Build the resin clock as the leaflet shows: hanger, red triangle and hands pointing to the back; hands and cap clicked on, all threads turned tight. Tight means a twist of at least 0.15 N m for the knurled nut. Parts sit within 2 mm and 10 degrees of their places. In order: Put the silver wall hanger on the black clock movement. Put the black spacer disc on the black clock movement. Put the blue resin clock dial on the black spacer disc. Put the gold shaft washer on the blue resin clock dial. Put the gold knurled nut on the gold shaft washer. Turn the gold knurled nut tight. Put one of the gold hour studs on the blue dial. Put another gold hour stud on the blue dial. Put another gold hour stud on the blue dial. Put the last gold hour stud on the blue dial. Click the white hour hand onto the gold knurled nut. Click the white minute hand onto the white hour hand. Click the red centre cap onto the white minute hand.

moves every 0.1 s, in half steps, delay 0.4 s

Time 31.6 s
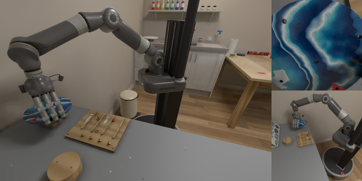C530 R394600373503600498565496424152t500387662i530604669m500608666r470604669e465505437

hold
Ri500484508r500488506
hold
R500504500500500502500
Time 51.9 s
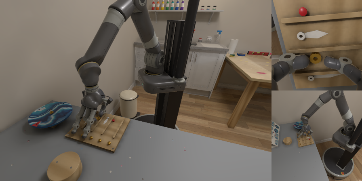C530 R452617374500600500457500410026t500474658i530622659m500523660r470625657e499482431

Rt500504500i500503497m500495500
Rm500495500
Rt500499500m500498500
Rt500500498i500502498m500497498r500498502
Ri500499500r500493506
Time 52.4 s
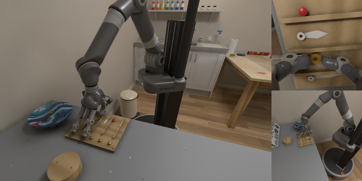C530 R452617374500600500457500410016t500479658i530621660m500518660r470625657e499482431

Rt500503498i500498501m500497498r500493506
Rt500503499i500499501m500497499r500493506
Ri500501499r500494504
Rr500496503
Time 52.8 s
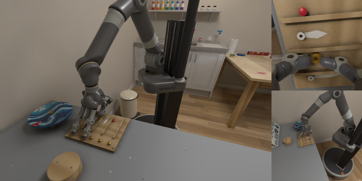C530 R452617374500600500457500410014t500479658i530619662m500516660r470623659e499482431

hold
Ri500498502r500496502
R498492500500496500500i500496503r500497502
R490482502500490500500
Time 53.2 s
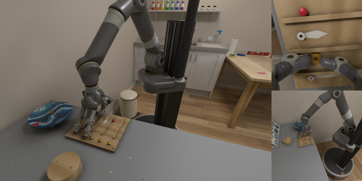C530 R452617374500600500457500410014t500479658i530616664m500516660r470614665e499482431

R470462501500470500500i500499500r500498501
R449444501500446500500i500499500
R435440502500430500500i500498501
R429444501502422498500
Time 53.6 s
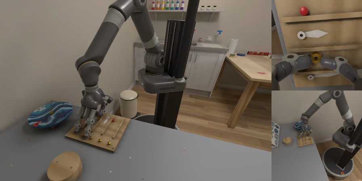C530 R451615374500600500460500408014t500479658i530613666m500516660r470612667e499481432

R425456502502418498500
R423472502500418500500
R423484502500416500500
R421492502500414500500
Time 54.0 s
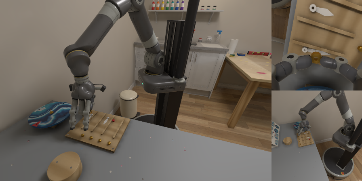C530 R438603375500600500509500400014t500479658i530611667m500516660r470610668e494482437

R419500503502412500500
R417502503502408500500e422552527
R415502501500406502500e407566546
R411500504498408502500e411572547
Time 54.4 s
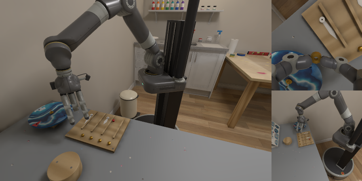C530 R421598375501600501568500426014t500479658i530611667m500516660r470610668e483487439

R417500501498410500500e421578535
R435502500500430500500e441568523
R460506501500456502500e467542510
R482504499500478502500
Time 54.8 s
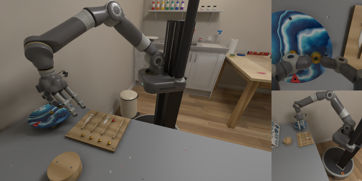C530 R402598376500600502599500489014t500479658i530611668m500516660r470610668e464501446

R496502499
hold
hold
hold
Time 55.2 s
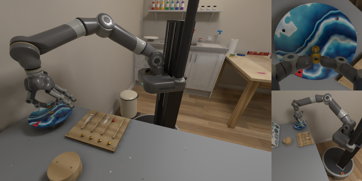C530 R392599376499600502596500527014t500479658i530611668m500516660r470610668e455512449

hold
R502502500498500500500
R502506500498500498500
R500516500497500496500
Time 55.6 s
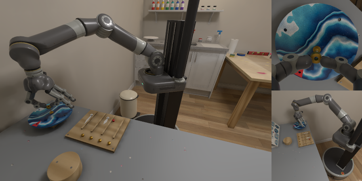C530 R392599376499600502596500527014t500479658i530611668m500516660r470610668e455512449

R500526500
R500528500
R500524500
R500516500
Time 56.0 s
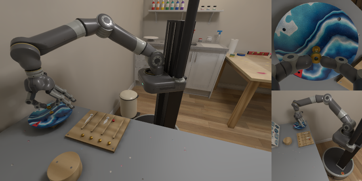C530 R392601376500600500596500527014t500479658i530611668m500516660r470610668e455513449

R500510500
hold
Rm500496498
hold
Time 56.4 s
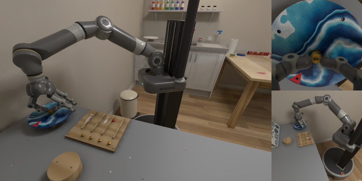C530 R392606376501600500596499527014t500479658i530611668m500516660r470610668e454515449

hold
R500502500500522500500
R500502500500548500500
R500504500500576500500e520480474
R500504498500598500500e538466450
R500502498500606502500e541466446
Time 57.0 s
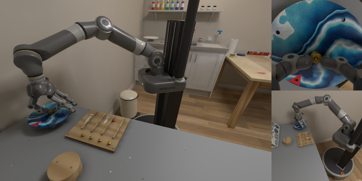C530 R392607376501600500598499520014t500480658i530611668m500516660r470610668e454514449

R498500498500606502500
R498500500500604500500
R498500500500604500500
R498500502500604500500
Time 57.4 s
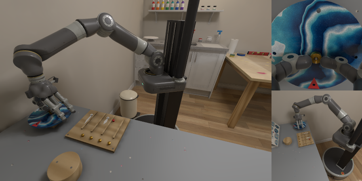C530 R392607376500600500589500454014t500479658i530611668m500516660r470610668e460509441

R498500502500602500500
R498500502500602500500
R500500502500602500500
R500500502500602500500
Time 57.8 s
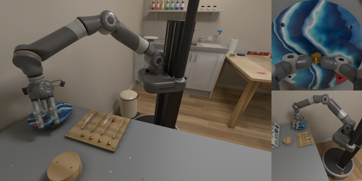C530 R392607376500600500529500404014t500479658i530611668m500516660r470610668e463507437

R500500502500604500500
R502500502500604500500
R502500502500602500500
R502500502500602500500
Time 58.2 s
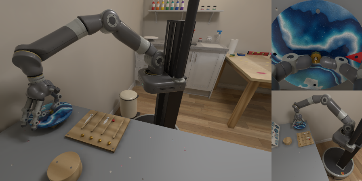C530 R392607376500600500452500412014t500479658i530611668m500516660r470610668e466506433

R504500501500602500500
R504500501500602500500
R504500501500602500500
R504502499500604500500m500495498
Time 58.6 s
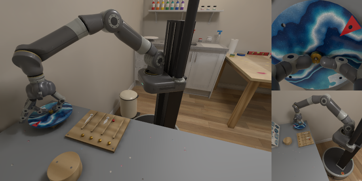C530 R392607376500600500404500473014t500479658i530611668m500516660r470610668e469505429

R504502499500606500500
R504500499500606500500
R504500497500608500500
R504502497500608500500
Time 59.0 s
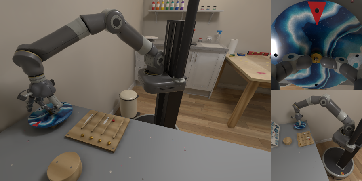C530 R392607377500600500413500550014t500480658i530611668m500517660r470610668e473505424

R504500497500608500500
R503500495500608500500
R501500496500608500500
R501500496500608500500
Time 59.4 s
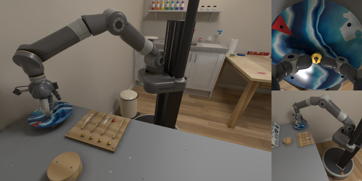C530 R392607377500600500478500598014t500480658i530611668m500517660r470610668e476506419

R501502496500606500500
R501500496500600500500
R499500496500580500500
R500500498500554500500
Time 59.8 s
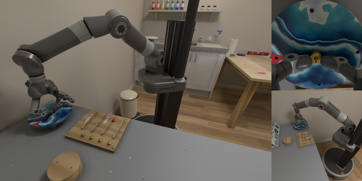C530 R393607376500600500558500581014t500480658i530611668m500517660r470610668e480508412

R500500498500526500500
hold
hold
Rt500501500m500497499
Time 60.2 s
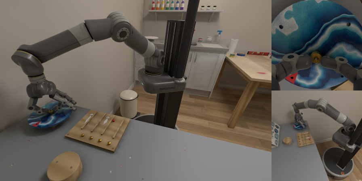C530 R392607376500600500595500533014t500479658i530611668m500516660r470610668e482511408

Rt500501500m500499500
Rt500499500m500501500
R500502500t500497500m500503500
Rm500503500
Ri500503498m500503500r500503498
Ri500508494r500509494
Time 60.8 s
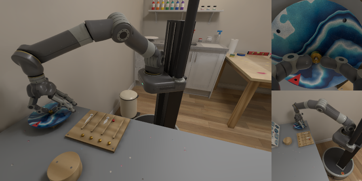C530 R393607375500600500595500530014t500480658i530611668m500517660r470610668e482511408

Ri500510492r500510493
R500500500500492500500i500509493r500509493
R500498502500472500500i500507495r500506495
R500498502500448500500r500505496
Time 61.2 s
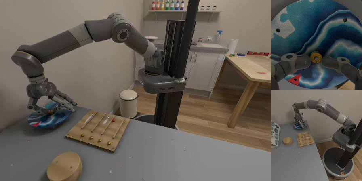C530 R393607375500600500595500530020t500477658i530614666m500520660r470613666e482511408

R500500502500420500500t500501500
R499500504500400500500
R499498504500394500500
R498498502500392500500
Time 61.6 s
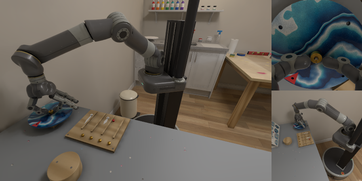C530 R393607376500600500587500550020t500477658i530624657m500520660r470623658e481510409

R498500500500392500500i500500499
R498500500500392500500
R498500500500392498500i500501499
R500498500500392498500
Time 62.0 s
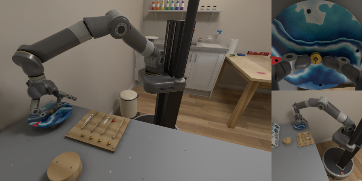C530 R392607376500600500525500597019t500477658i530624657m500520660r470625657e478507415

R500500500500392500500
R500500500500394500500
R500500500500396500500
R500500498500398498500
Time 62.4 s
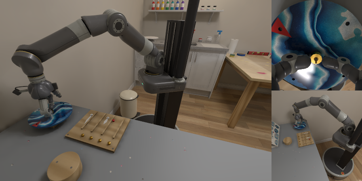C530 R392607376500600500445500583019t500477658i530625656m500520660r470625657e474506420

R500498498500398498500
R500500500500398500500
R500500500500398500500
R502500500500398500500
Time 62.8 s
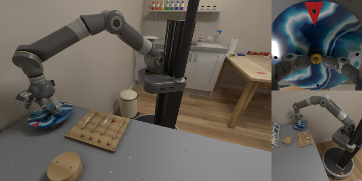C530 R392607376500600500401500517019t500477658i530625657m500520660r470625657e471505425

R500500500500398500500
R500500500500396500500
R500500500500398500500
R502500500500398498500
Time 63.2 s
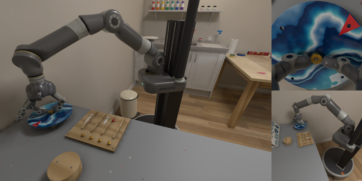C530 R392607376500600500419500442019t500477658i530625657m500520660r470625657e468505430

R502500500500398500500
R500500500500398500500
R502500500502398500500
R500500502500398500500
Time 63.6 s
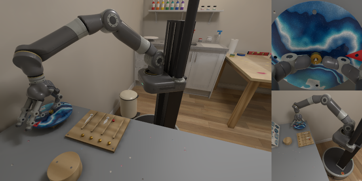C530 R392607376500600500485500401019t500477658i530625657m500520660r470625657e465506434

R500500502500398500500
R500500502500398500500
R500500500500396500500
R502500502500396500500e476516533
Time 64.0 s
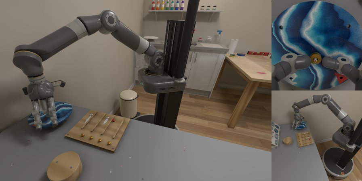C530 R392607376500600500560500420019t500477658i530625657m500520660r470625657e463507438

R500500502500406500500e469524542
R498500502500426500500
R500498498500450500500
R502500498500478500500
